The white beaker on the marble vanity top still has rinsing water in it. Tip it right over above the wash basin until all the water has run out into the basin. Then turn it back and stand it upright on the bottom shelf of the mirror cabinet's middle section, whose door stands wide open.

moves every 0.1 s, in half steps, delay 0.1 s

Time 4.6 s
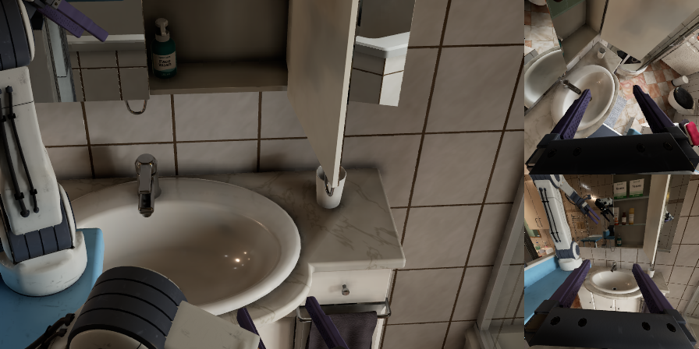C541 R510696411464507593593514535080e475648365 L433682544566573519561464430080e421633464

hold
R500504500 L500504500
R500516500e500516500 L500516500e500516500
R500534500e500534500 L500534500e500534500
R500552500e501550499 L500552500e500548500
R500560500e504556499 L500562500e500552500
R500560500e504556499 L500562500e500552500
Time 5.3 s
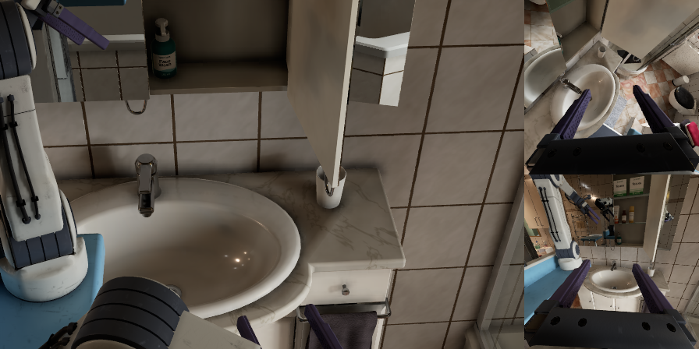C541 R510702411464507593593514535080e476655365 L433688544566573519561464430080e421639465

R500556500e501554499 L500554500e500552500
R500552500e500552500 L500552500e500552500
R500550500e500552500 L500550500e500552500
R500552500e500552500 L500552500e500552500
R500550500e500552500 L500550500e500552500
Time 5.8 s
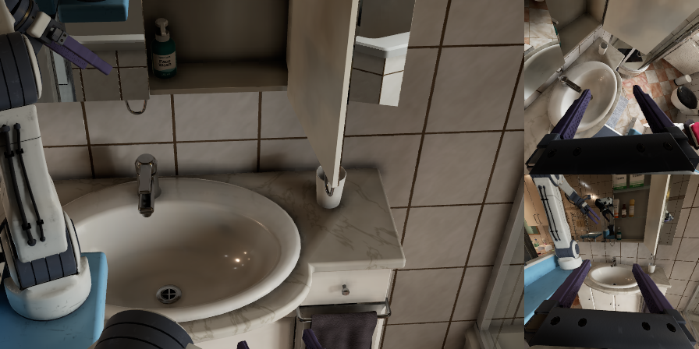C541 R510714411464507593593514535080e476666365 L433700544566573519561464430080e421651465

R500542500e494548500 L500540500e500552500
Re493534501 L500524500e500538500
hold
hold
hold
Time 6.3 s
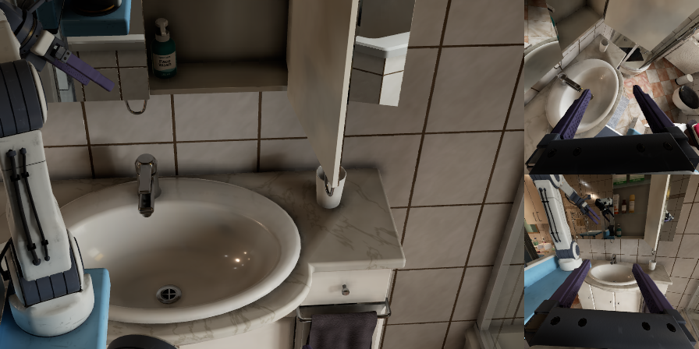C541 R510721411464507593593514535080e475673365 L433707544566573519561464430080e421658465

R500502500
hold
hold
L512510513502502496500
L527520526503504489500
L548536545506506480500
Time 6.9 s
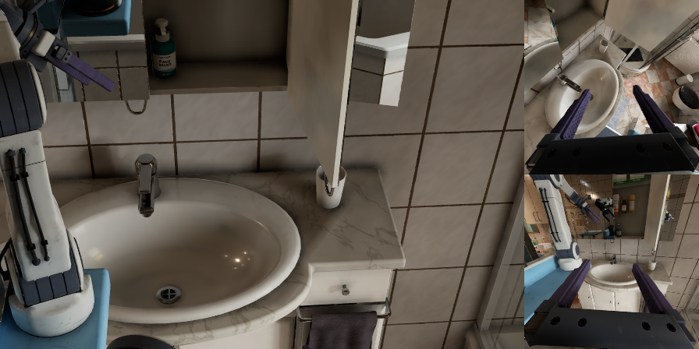C541 R510721411464507593593514535080e475673365 L435708545567571519559463429080e420658466

L560546558508506476500
L574560567511506473500
L583570573511506473500
L587580572512506478500
L587586569512506481500
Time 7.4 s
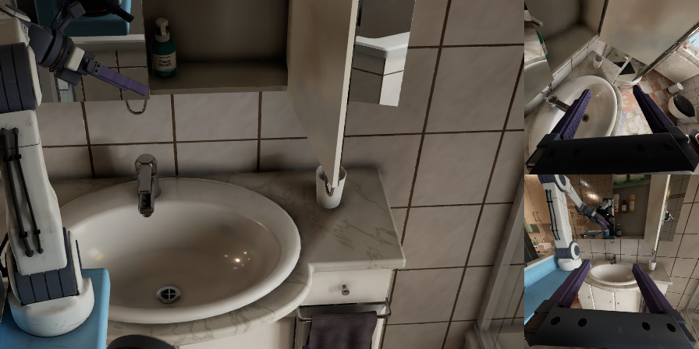C541 R510721411464507593593514535080e475673365 L449719558579558519549458424080e417658477

L584592563512504486500
L583596559512502492500
L582600555510502496500
L582602552510500499500
L582604549511500500500
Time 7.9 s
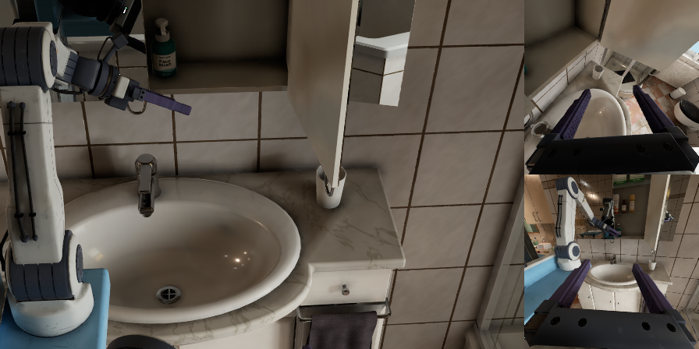C541 R510721411464507593593514535080e475673365 L468739570584550520543460419080e418663497

L583606545511498503500
L584608542511498503500
L584608539513498505500
L584608537513498505500
L585606535513496505500
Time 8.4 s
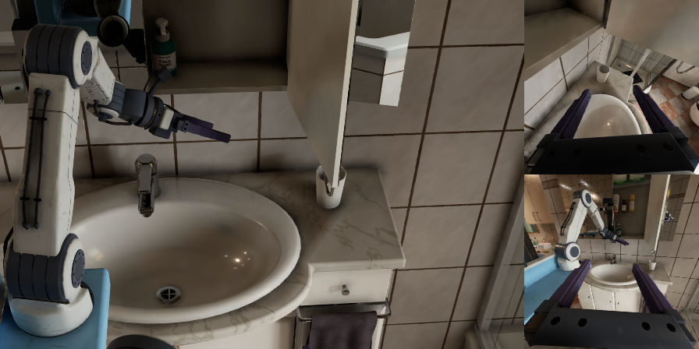C541 R510721412464507593593514535080e475673365 L486762580583550525544467417080e425674515

L587606534513494505500
L587606531514494506500
L587608528515494508500
L588608527515492508500
L590608525515490508500
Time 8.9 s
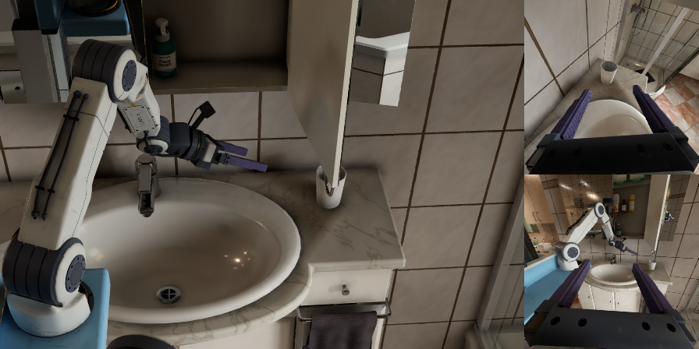C541 R510721411464507593593514535080e475673365 L507788586580550533549478416080e443693530

L590606525517490509500
L587602525518488510500
L584596528518488510500
L577580529518486510500
L567562530517488509500
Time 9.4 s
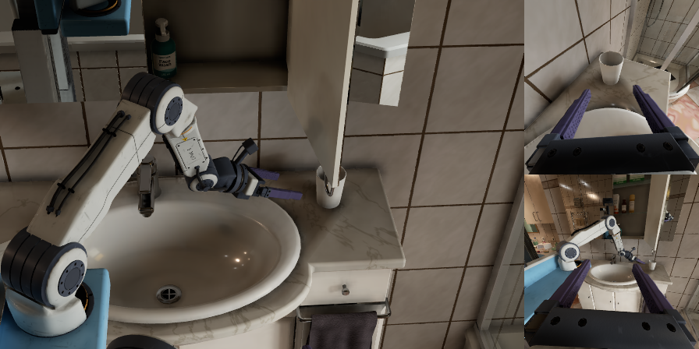C541 R510721411464507593593514535080e475673365 L524808591574551544556490417080e457709533

L551538528515490508500
L536522524513492505500
L521510516507494502500
hold
hold
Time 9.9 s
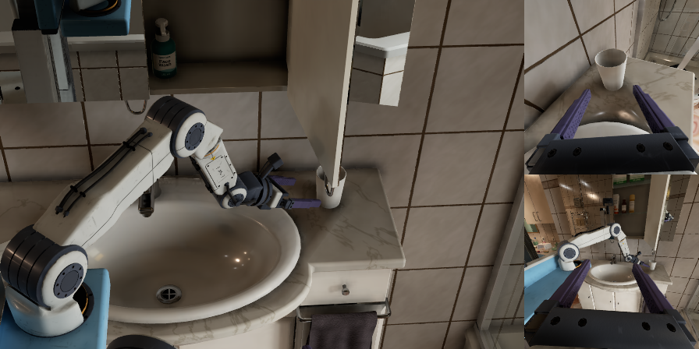C541 R510721411464507593593514535080e475673365 L533816596569550553561500421080e467720532

hold
L510502507
L522506515
L537512525
L547516533
L554520540
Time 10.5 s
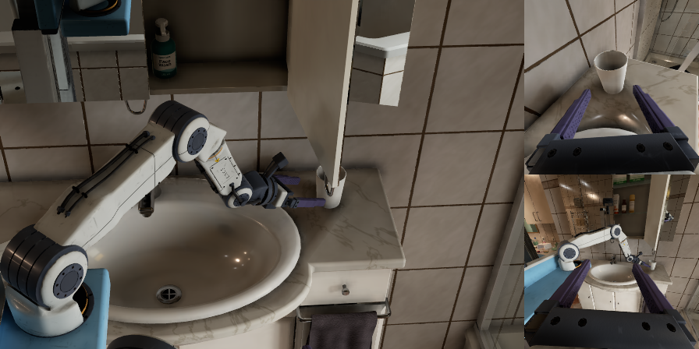C541 R510721411464507593593514535080e475673365 L537817598569550553561500421080e469725532

L558522544
L557522546
L551520540
L539514532
L528508524
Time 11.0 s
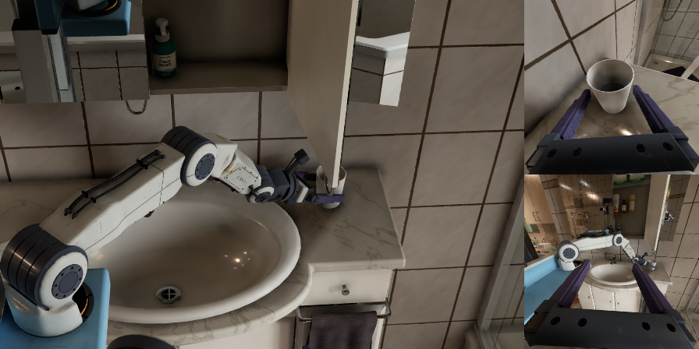C541 R510721412464507593593514535080e475673365 L548821607569550553561500421080e472738532

L515504513
hold
hold
L500500500500500500493
hold
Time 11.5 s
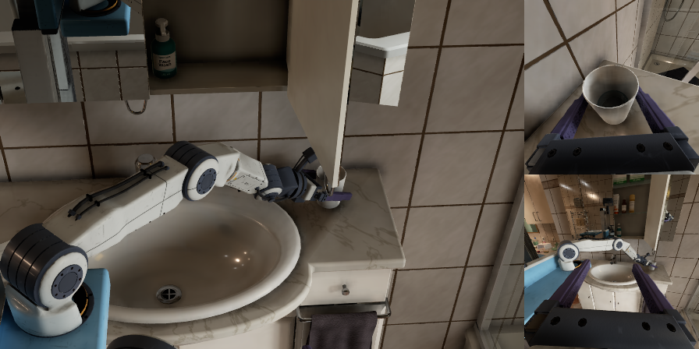C541 R510721411464507593593514535080e475673365 L552822609569550553561500421080e472745531

L500500500500500500493
hold
L500500500500500500493
hold
L500498500
